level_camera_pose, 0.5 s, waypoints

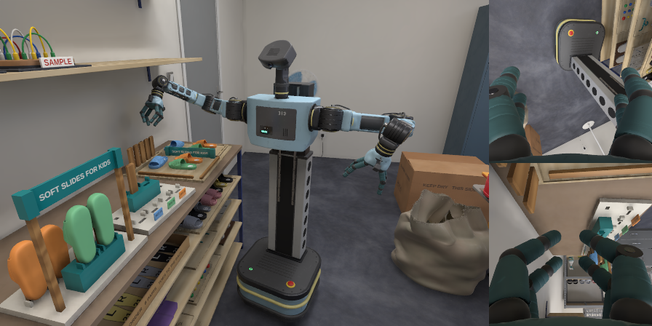R -477 329 1412, -16 78 -60, 97 0 -26, 20, tips 19 -18 131, 19 18 131, -19 18 131, -19 -18 131. L 432 456 965, -25 92 30, -84 -36 40, 112, tips 19 66 131, 19 -66 131, -19 -66 131, -19 66 131. Base. Camera 594, -1 37 93, 100 2 0
R381582603484578440597500474020t500500500i500500500m500500500r500500500 L608614491475592530416464540112t500500500i500500500m500500500r500500500 B500500500

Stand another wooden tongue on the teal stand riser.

R371596648487579440597500478020
